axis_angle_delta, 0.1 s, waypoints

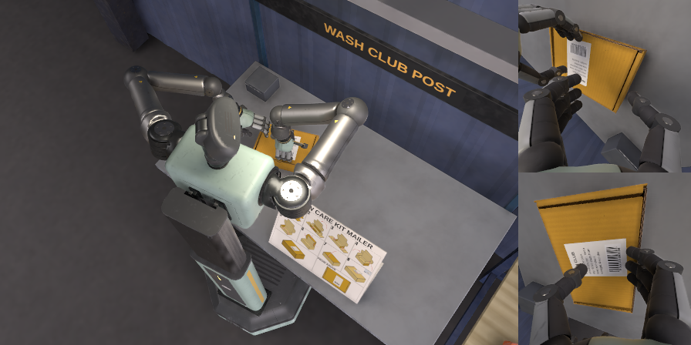R 415 -18 117, 21 4 -98, -96 -16 -21, 57, tips 0 -36 145, 23 40 147, 0 39 147, -23 43 147. L 408 120 161, 16 -44 -88, -30 83 -47, 69, tips 0 44 145, 23 -42 147, 0 -43 146, -23 -43 147. Base. Camera -398 -545 1864, 34 30 -89, 48 -87 -11

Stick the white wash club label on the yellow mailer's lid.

right position: 1.4 -4.3 4.6; rotation: 0.07 -0.99 0.11 0.2; gripper: 7.0; thumb: 0.0 -0.9 0.0; index: 0.0 0.3 -0.1; middle: 0.0 0.5 0.0; ring: 0.0 0.1 -0.1
left position: 0.0 0.0 0.0; rotation: -0.90 -0.25 0.36 0.3; gripper: 7.0; thumb: 0.0 0.0 0.0; index: 0.0 0.0 0.0; middle: 0.0 0.0 0.0; ring: 0.0 0.0 0.0
base: 0.0 0.0 0.0
